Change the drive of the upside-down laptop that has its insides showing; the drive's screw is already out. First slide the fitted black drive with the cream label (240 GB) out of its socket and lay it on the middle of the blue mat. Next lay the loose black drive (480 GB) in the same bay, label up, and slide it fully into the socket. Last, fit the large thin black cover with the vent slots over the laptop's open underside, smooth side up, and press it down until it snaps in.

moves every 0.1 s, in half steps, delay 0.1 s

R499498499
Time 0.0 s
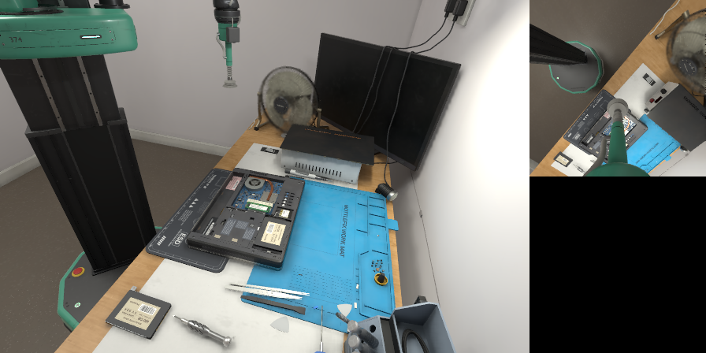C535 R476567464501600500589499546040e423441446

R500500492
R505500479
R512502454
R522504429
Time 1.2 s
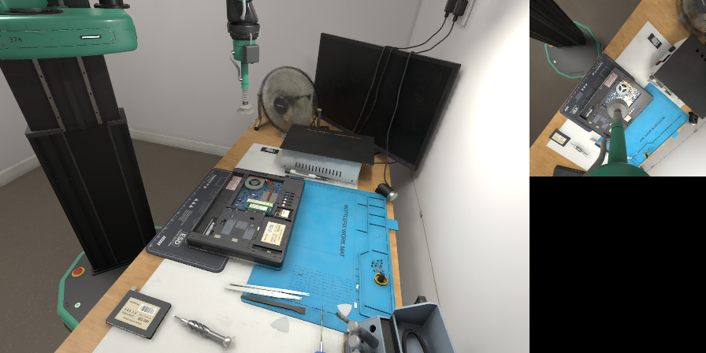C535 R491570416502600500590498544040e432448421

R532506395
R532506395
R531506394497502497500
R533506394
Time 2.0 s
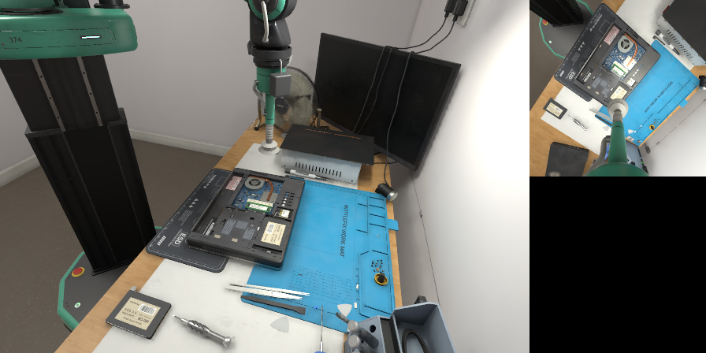C535 R505574374502600500590498543040e438467400

R505498476
hold
hold
hold
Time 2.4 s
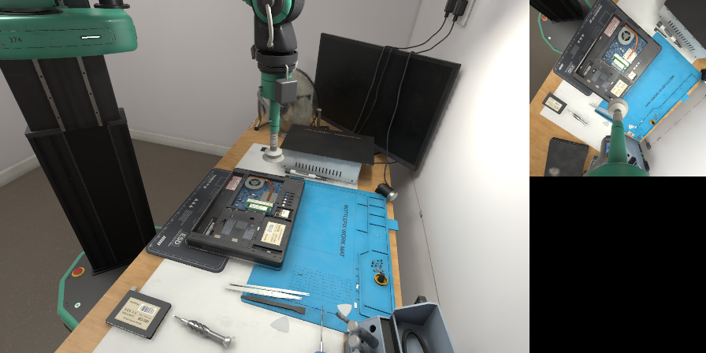C535 R506573371503600499590498543040e438469398

R499498501
hold
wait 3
R494496503
hold
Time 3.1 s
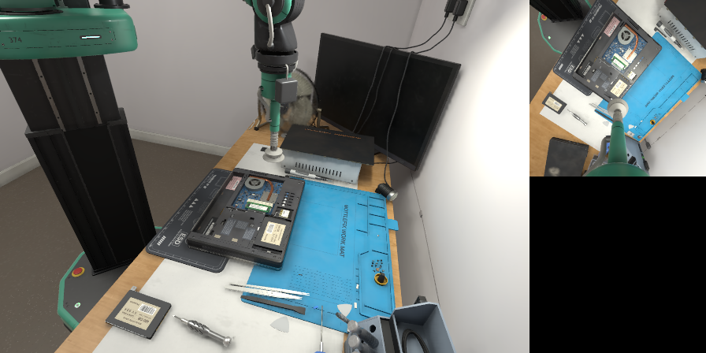C535 R506573371503600499590498543040e438469399

R496496501
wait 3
R496504501e501506501
R496516501e501518501
R496528501e501532501
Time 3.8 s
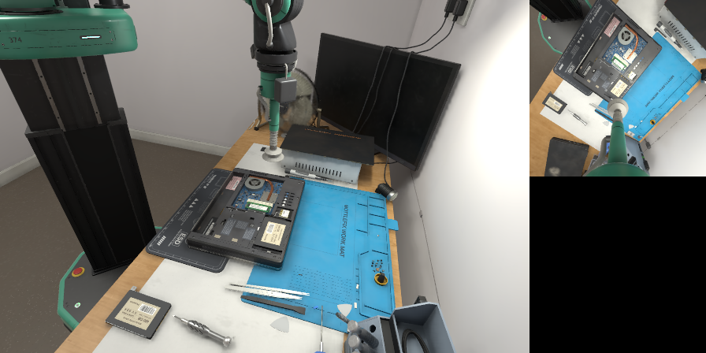C535 R506574371503600499590498543040e438470399

R499538501e501542501
R499542501e503544500
R496538501e503540500
R496532501e499536501
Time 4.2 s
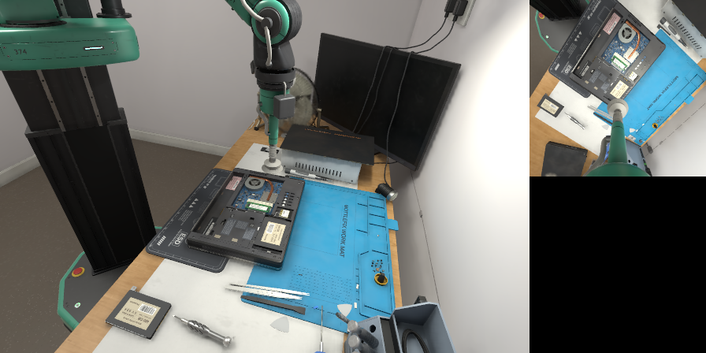C535 R506583371503600499590498543040e439478398

R497532500e499538501
R497534500e500540500
R499532501e501538501
R497530503e500536503
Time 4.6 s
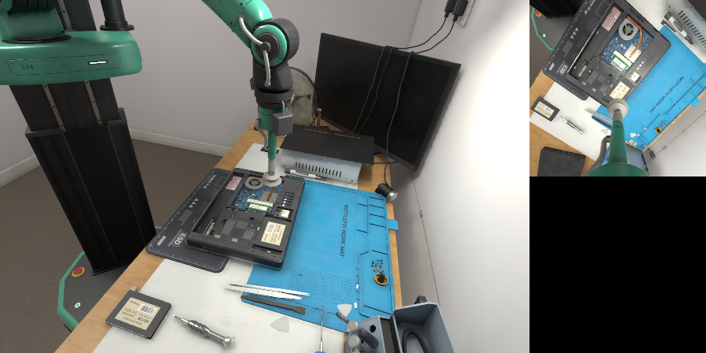C535 R506590371503600499590498543040e438486398

R497534503e500540503
R497540500e500544500
R497536500e500540500
R497532500e501536501
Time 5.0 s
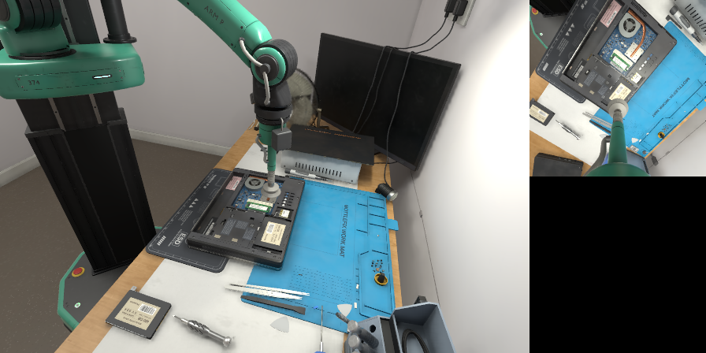C535 R506599371503600499590498543040e439494398

R496528501e500534503
R496534501e499538501
R499536501e501542501
R499534501e501540501
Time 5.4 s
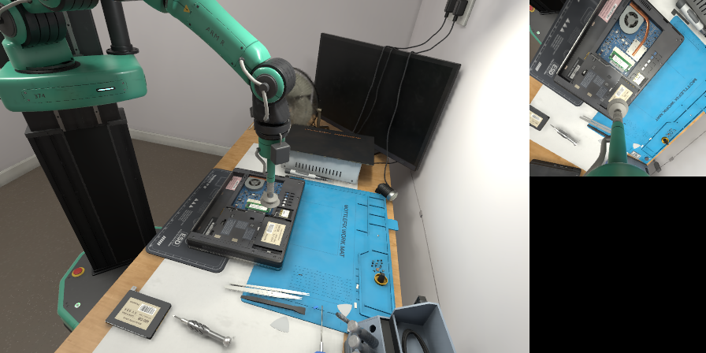C535 R506606371503600499590498543040e438501398

R499532501e500538500
R497532500e500536500
R497530500e500534500
R497528500e500532500
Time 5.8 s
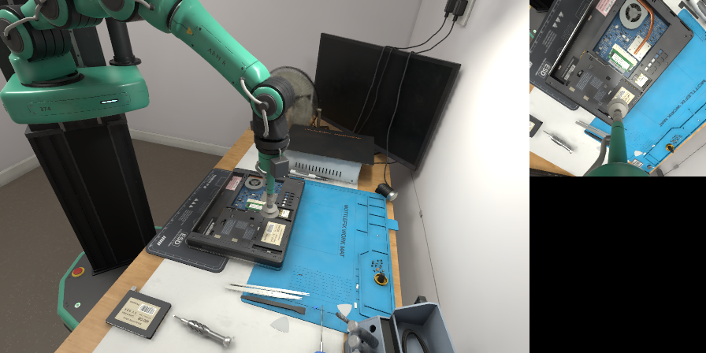C535 R506613371503600499590498543040e439509398

R497528503e499532501
R497526503e499532501
R499520501e499530501
R497510500e499518501
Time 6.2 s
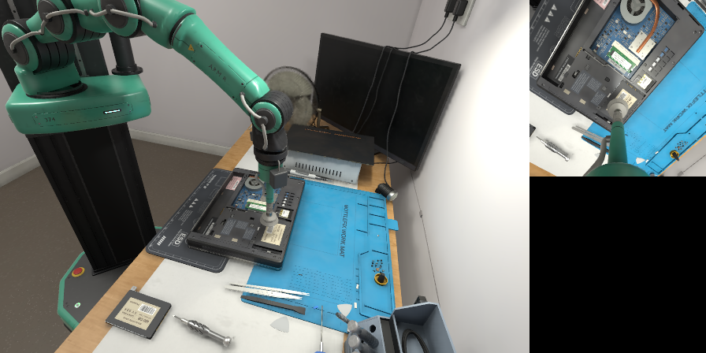C535 R506619371503600499590498543040e438515399

hold
hold
hold
hold
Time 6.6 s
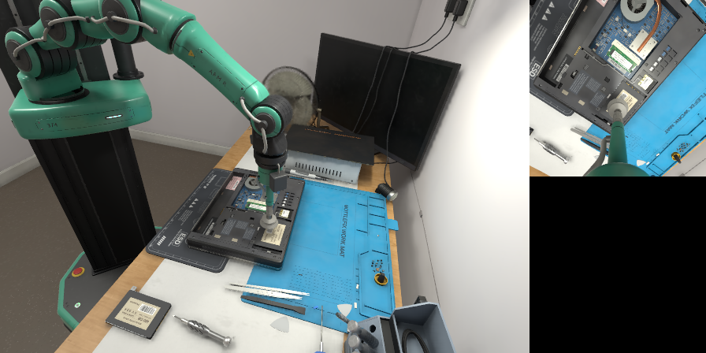C535 R506620371503600499590498543040e438515399

R499500501499500496500
R499502501498500491500
R499506501495500488500
R499510501495500486500
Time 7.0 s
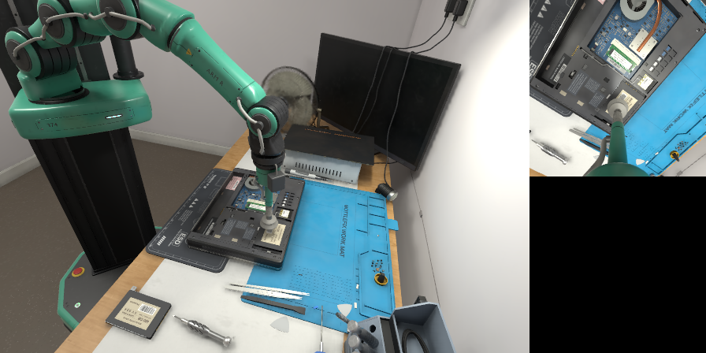C535 R506621371508600497590494543040e437512399

R499512501494500484500
R499510501494502484500
R499508501494500484500
R499508501495500483500
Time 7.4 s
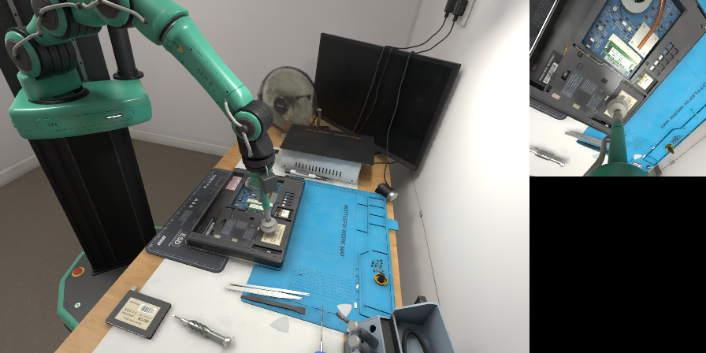C535 R506624371519598493589486544040e435508400

R499510501495500486500
R499512501496500490500
R501514501497500494500
R501516499
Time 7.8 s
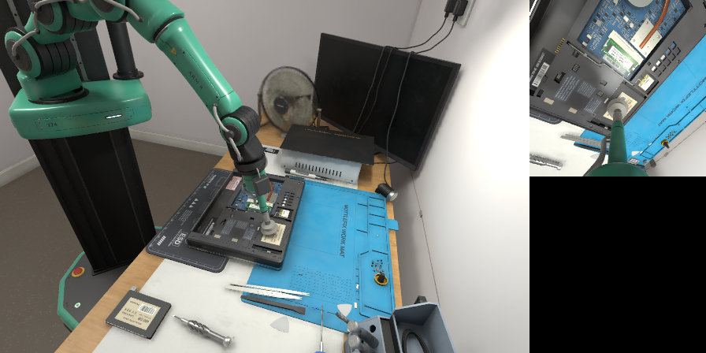C535 R507626371527596490588480544040e434507400

R503514500
R504514499
R504514499
R503512497
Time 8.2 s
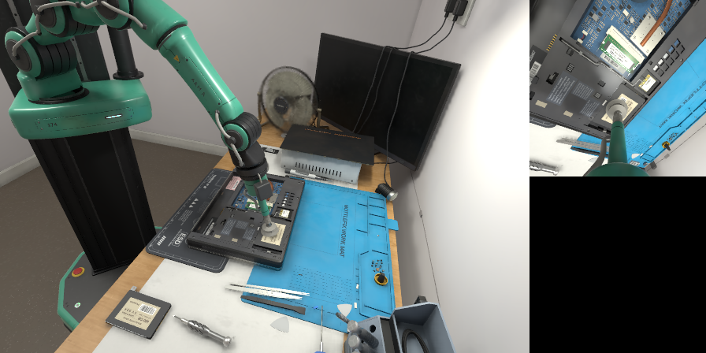C535 R508629371527596490588480544040e435510400

R500508500
hold
hold
R496502501500500500460
hold
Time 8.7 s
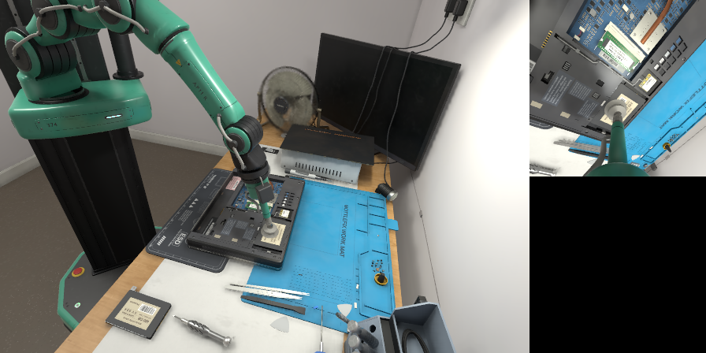C535 R509630371527596490587480544040e436511400

hold
hold
hold
hold
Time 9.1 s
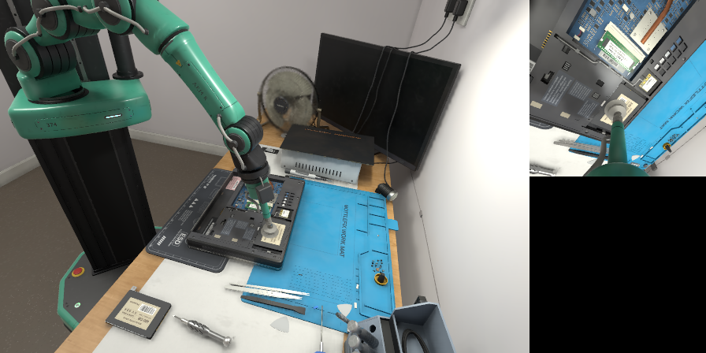C535 R509630371527596490588480544000e436512399

R497502503
R497506503
R496512501
R497514500
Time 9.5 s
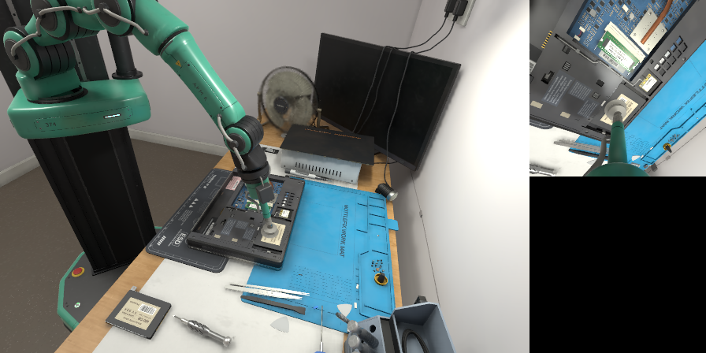C535 R509630371527596490588480544000e436513399

R496516498
R494516497
R493516493
R493516490
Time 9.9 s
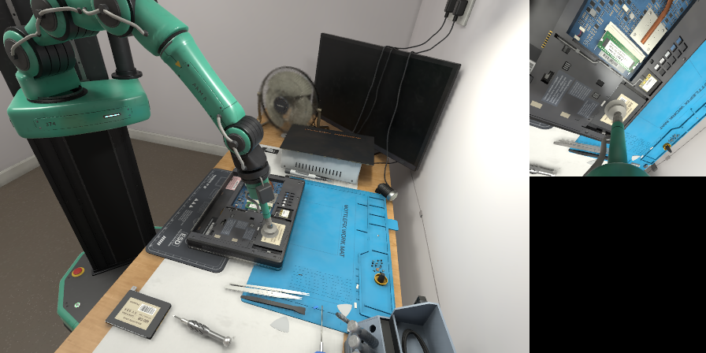C535 R509630371527596490588480544000e436513399

R492516485
R492516488
R493516490
R493516493
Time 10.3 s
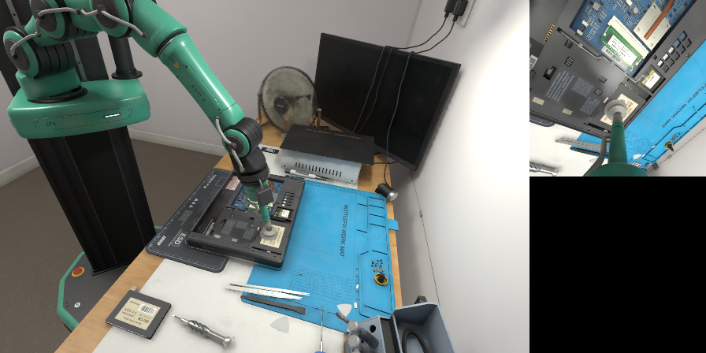C535 R508631368526596490588480544000e436514398

hold
hold
R497506500
R499496501
R500486500
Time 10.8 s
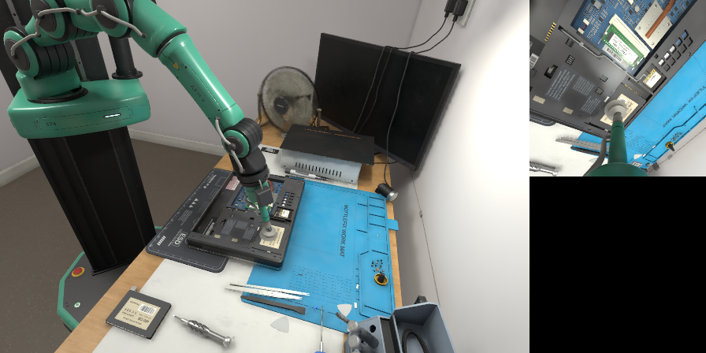C535 R508630368526596491588481544000e436513398

R501476499
R506468500
R514466501499500496500
R539478505496500493500
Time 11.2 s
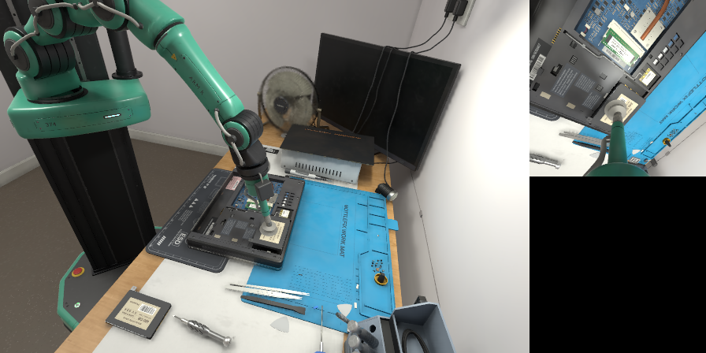C535 R508625369526596491588481544000e435510399

R566492507496500490500
R591502514496500487500
R607502516495500486500
R610502517495500486500
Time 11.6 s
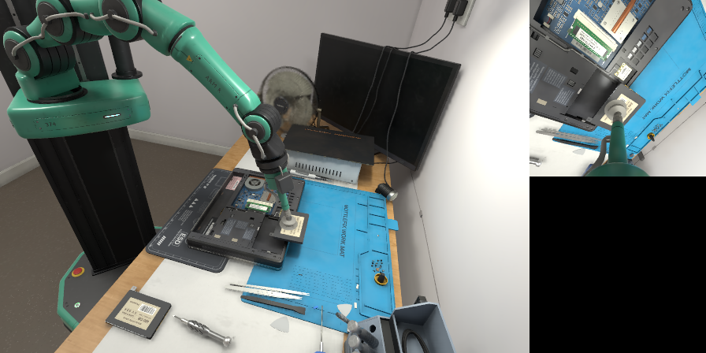C535 R526623372532594488586476544000e440519402

R604508516495500486500
R577526511496500487500
R551544505
R527550500499500493500
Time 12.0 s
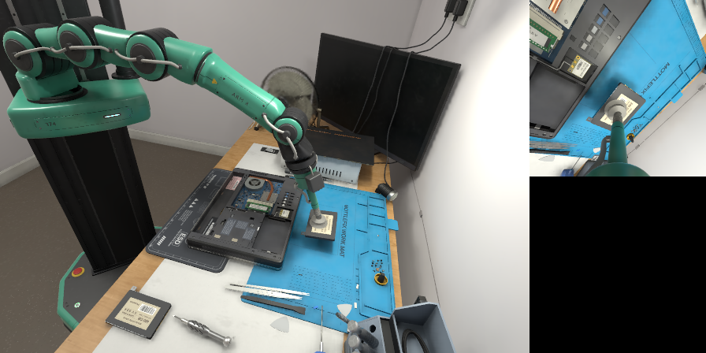C535 R541628375537592487585472545000e445539405

R513548499
R509536498
R507526499
R509514498
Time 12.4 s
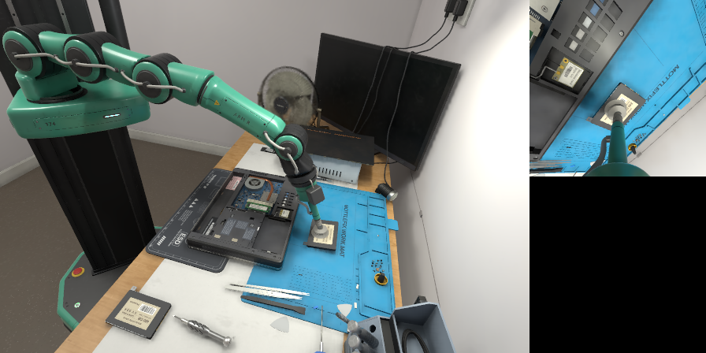C535 R542634375538591487585471545000e445548405

hold
hold
R503506497500500500530
R500498500
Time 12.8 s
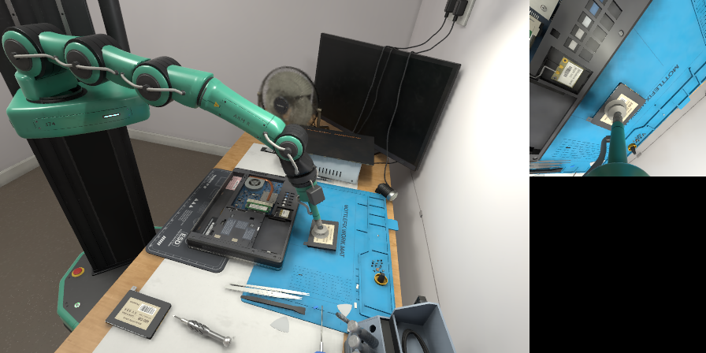C535 R542634375537592487585472545000e444548405

R500496500
R504492499
R500486500
R497468500
